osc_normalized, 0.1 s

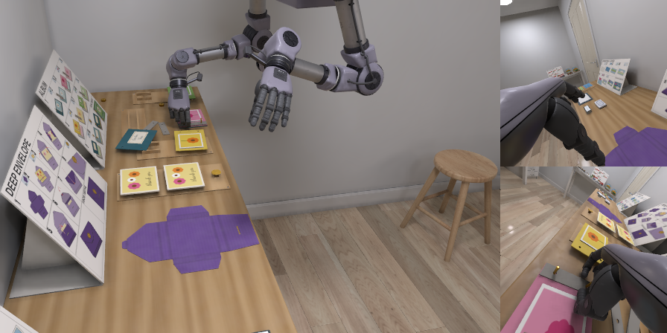R 296 -228 8, -6 1 -100, 32 95 -1, 10, tips 16 28 109, 22 62 110, 5 43 67, -12 41 60, -27 39 54. L 329 401 300, 45 18 -87, -30 -89 -34, 96, tips 15 12 123, 26 -105 124, 5 -106 125, -16 -106 122, -40 -102 103. Base. Camera 777 1281 752, -38 -77 -50, -90 43 3

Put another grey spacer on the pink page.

[0.000, 0.000, 0.000, 0.000, 0.000, 0.000, 0.66, 0.000, -0.012, 0.000, 0.003, 0.016, 0.000, 0.000, 0.000, 0.016, 0.000, -0.003, 0.012, 0.001, -0.003, 0.009, 0.000, 0.000, 0.000, 0.000, 0.000, 0.000, -1.00, 0.000, 0.000, 0.000, 0.000, 0.000, 0.000, 0.000, 0.000, 0.000, 0.000, 0.000, 0.000, 0.000, 0.000, 0.000, 0.000, 0.000, 0.000]
